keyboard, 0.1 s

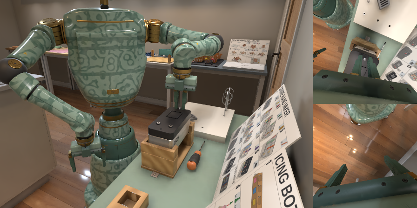R -281 566 679, 0 100 0, 96 0 29, 110. L 94 308 723, 0 100 0, 95 0 -31, 17. Base. Camera 1283, 0 38 92, 100 0 0

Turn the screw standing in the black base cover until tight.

L> q12
